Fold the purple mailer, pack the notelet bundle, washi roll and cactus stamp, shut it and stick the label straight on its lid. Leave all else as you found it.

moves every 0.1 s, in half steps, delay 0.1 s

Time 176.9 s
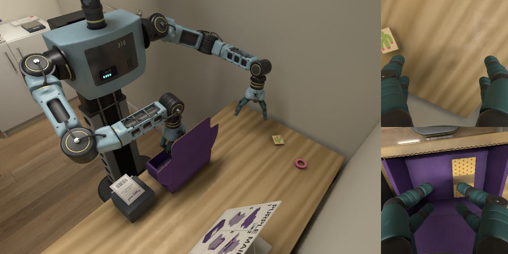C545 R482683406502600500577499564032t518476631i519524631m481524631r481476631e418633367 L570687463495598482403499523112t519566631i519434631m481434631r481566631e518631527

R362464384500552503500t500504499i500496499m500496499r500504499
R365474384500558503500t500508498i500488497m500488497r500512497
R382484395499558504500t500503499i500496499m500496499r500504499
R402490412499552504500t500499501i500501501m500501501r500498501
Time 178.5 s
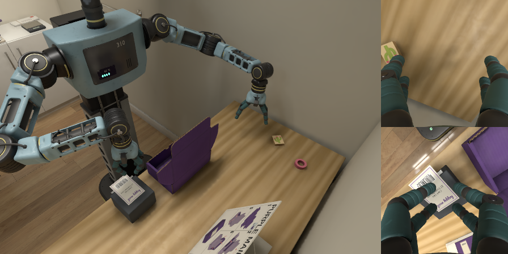C545 R444676379500600500599500514024t518480631i519520631m481520631r481480631e373627356 L570687455494598483404499530112t519566631i519434631m481434631r481566631e522631524

B488519440
B487521433
B486523427
B486525422
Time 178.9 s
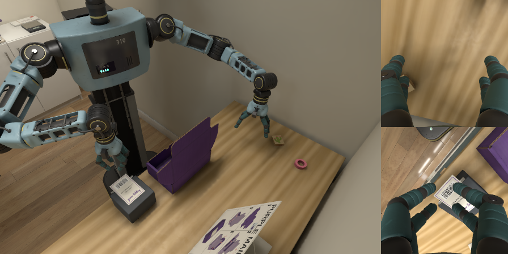C545 R429676384500600500600500496024t518480631i519520631m481520631r481480631e356627373 L567687436491598484411499546112t519566631i519434631m481434631r481566631e531631513

B485526420
B485526419
B485525420
B485525422
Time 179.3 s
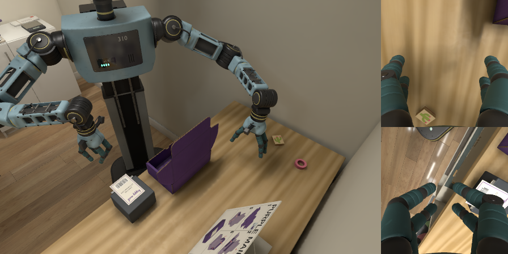C545 R411676393500600500596500472024t518480631i519520631m481520631r481480631e338627400 L557687411487598487425499566112t519566631i519434631m481434631r481566631e541631495

B485524426
B487522431
B488520438
B489517446
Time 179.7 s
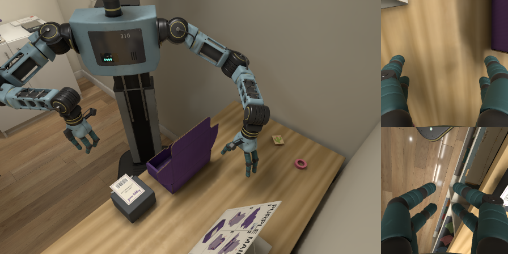C545 R398676406500600500588500452024t518480631i519520631m481520631r481480631e327627429 L544687392485598490441499580112t519566631i519434631m481434631r481566631e546631476

B491514455
B493511464
B495508475
B497504487
